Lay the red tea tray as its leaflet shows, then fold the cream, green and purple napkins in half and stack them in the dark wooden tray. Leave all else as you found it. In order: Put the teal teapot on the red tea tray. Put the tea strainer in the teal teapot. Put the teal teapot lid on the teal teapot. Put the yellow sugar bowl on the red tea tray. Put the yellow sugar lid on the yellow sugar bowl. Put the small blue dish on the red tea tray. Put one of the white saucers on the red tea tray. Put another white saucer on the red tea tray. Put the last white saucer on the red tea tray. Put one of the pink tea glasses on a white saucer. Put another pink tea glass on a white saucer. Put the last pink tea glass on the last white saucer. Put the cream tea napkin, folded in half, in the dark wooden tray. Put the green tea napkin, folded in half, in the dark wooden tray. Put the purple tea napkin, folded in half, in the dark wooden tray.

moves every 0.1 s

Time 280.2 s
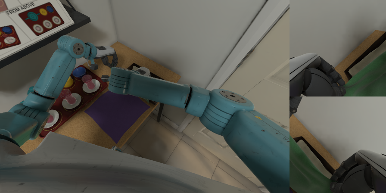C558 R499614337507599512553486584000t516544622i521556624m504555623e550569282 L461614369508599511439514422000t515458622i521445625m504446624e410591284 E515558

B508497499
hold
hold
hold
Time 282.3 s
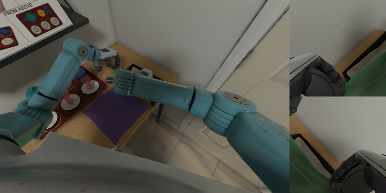C558 R503617338507599512552486584000t516544622i521556624m504555623e553571282 L464617369508599511439513422000t515458622i521445625m504446624e413592285 E515558

R509510502499500501500 L509511501499500500500
R509510504 L508510503499500501500
R509510505499499500500 L508510505
R509509506499499501500 L508509506
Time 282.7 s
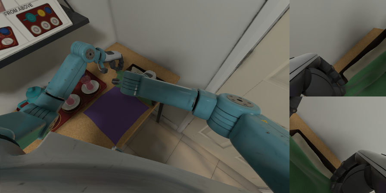C558 R506621339506599510552488585000t516544622i521556624m504555623e556573282 L468622370507599509439512421000t515458622i521445625m504446624e416593286 E515558

R508509508499500501500 L507509507499500501500
R508508509 L507508508
R507508509499500501500 L507508508499500500500
R507508509 L507508509
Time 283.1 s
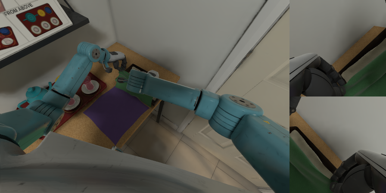C558 R510625343505600508552490585000t516544622i521556624m504555623e558573281 L471625374506600508439510421000t515458622i521445625m504446624e420593289 E515558

R507508508499500501500 L507508509499500501500
R507508509 L507508509
R507509509499500501500 L506508508
R507509509 L506508508
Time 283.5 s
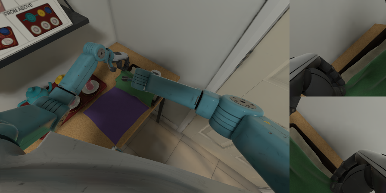C558 R513629347504600507552492585000t516544622i521556624m504555623e558574281 L474629377505600507439509421000t515457622i521445625m504446624e424593292 E515558

R507508509499500501500 L507508508
R507508509499500501500 L507508509499499501500
R507508509499500501500 L507509508
R507509508499500500500 L506509508
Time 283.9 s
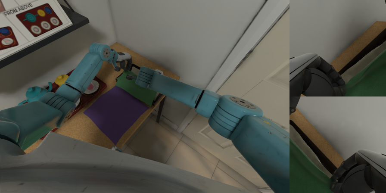C558 R516632351503600505552494585000t516544622i521556624m504555623e558574281 L477633381504600506440507421000t515457622i521445625m504446624e429592295 E515558

R507509508499500500500 L506508508
R506509509499500501500 L506508508
R506509509498500501500 L506509508
R506509508 L506509508
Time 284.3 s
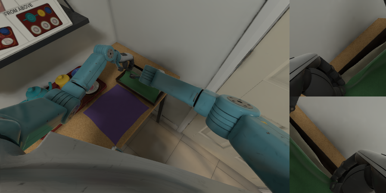C558 R518637354502600502552497585000t516544622i521556624m504555623e556573281 L479637385504600506439507421000t515457622i521445625m504446624e433590298 E515558

R506508507499500501500 L506509507
R506508507 L505509506
R505508507499500501500 L505507506
R504507506 L504507505
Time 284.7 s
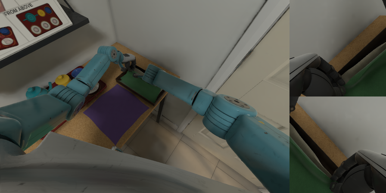C558 R521640357501600501552499585000t516544622i521556624m504555623e554573281 L482640387504600506440507421000t515457622i521445625m504446624e437589300 E515558

R504507505 L503506505
R503506504500500501500 L503505504
R502505503 L503505503
R502502502 L502503502
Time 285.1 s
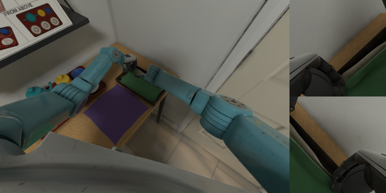C558 R522643359500600501552500585000t516544622i521556624m504555623e552573281 L483643389504600506440507421000t515457622i521445625m504446624e439587302 E515558

hold
hold
R500500500499500500500
hold
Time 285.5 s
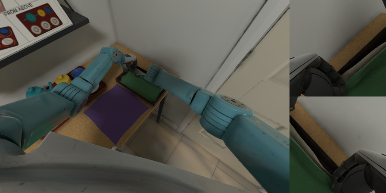C558 R522643359500600500552500585000t516544622i521556624m504555623e552573281 L483642389504600506440507421000t515457622i521445625m504446624e440587302 E515558

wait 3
L499500500
R499500499 L499500499
hold
hold
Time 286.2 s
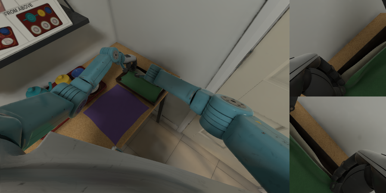C558 R522642359500600500552500585000t516544622i521556624m504555623e552573281 L483643389504600506440507421000t515457622i521445625m504446624e439587302 E515558

hold
R501500502 L500500501
R502500504
R502500504 L501500501
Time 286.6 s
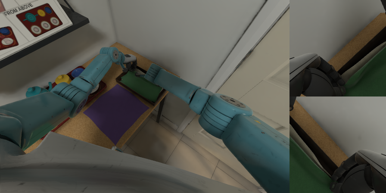C558 R522642359500600500552500585000t516544622i521556624m504555623e551572281 L483643389504600506440507421000t515457622i521445625m504446624e439587302 E515558

R502500503i499493498
Rt500502499i499496498m500500501 Lt501496499i500505499m500501500
Rt500495501i499500500m500503501 Lt501503501i501500500m500497501
Rt499491503i500503501m500504502 Lt500508502i500496501m500495501
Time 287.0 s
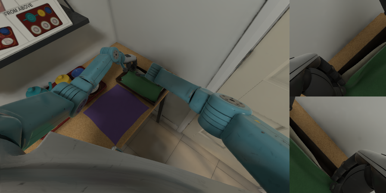C558 R523642360500600500552500585000t515541622i521556624m504557624e550572281 L483643389504600506440507421000t515459623i521445625m504444625e440587302 E515558

Rt500490503i500504501m500504501 Lt500508502
Rt500494502
Rt500496500i500503500m500503500 Lt500504501i500497500m500498500
Rt500495500i500504500m500505500 Lt500505500i500495500m500496500
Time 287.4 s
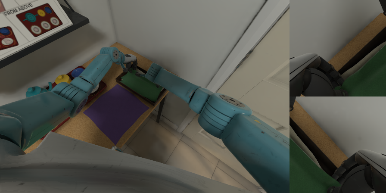C558 R523642360500600500552500585013t515533624i521561625m504561625e550572281 L483643389504600506440507421012t515467625i521440626m504440625e440587302 E515558

R500499499t500498500i500502500m500502500 Lt500502500i500498500m500498500
R499498499t500497500i500503500m500503500 L500499500t500504500i500496500m500496500
R500497500 L500498501i500498500
R500494500 L500496501
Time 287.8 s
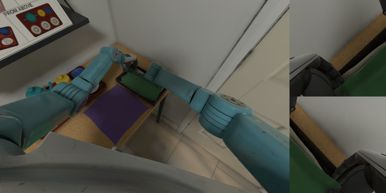C558 R523641360500600500552500585020t515530624i521564625m504564625e551572281 L483642389504600506440507421020t515471625i521436626m504436625e440587302 E515558

R500491500e507495503 L501494501
R501489501 L502492502
R501488501t500497500i500503500m500502500 L502490502
R500486500m500503500 L501489501
